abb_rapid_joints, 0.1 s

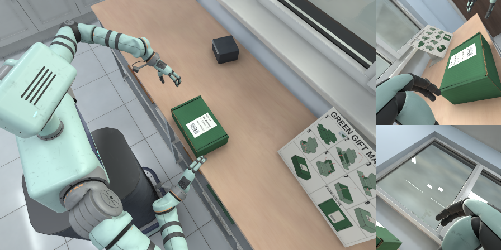R joints 32 70 -85 130 -55 -84 152, 388 -182 129, 82 35 -46, 46 8 88, 65, tips 13 1 105, 18 78 106, 3 78 105. L joints 40 76 -44 114 101 -39 -6, 468 216 137, 11 -20 -97, -59 78 -22, 65, tips 13 0 105, 18 -78 105, 3 -78 105. Torso joints 249. Base. Camera 233 -445 1021, 20 43 -88, 88 -48 -4
T_ROB_R: MoveAbsJ [31.6,69.9,-84.6,130.1,-55.1,-84.0,152.2], vmax, fine, tool0;
T_ROB_R: g_MoveTo 64.7;
T_ROB_R: Set_thumb [12.9,0.8,104.8];
T_ROB_R: Set_index [17.9,77.7,105.7];
T_ROB_R: Set_middle [3.1,78.3,105.3];
T_ROB_L: MoveAbsJ [39.9,76.4,-44.4,114.1,100.5,-39.1,-6.1], vmax, fine, tool0;
T_ROB_L: g_MoveTo 65.1;
T_ROB_L: Set_thumb [12.6,-0.2,104.7];
T_ROB_L: Set_index [17.8,-77.8,105.4];
T_ROB_L: Set_middle [3.2,-77.9,105.2];
Set_torso [249.3];
Set_base [0.0,0.0,0.0];

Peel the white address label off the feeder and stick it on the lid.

Stop;
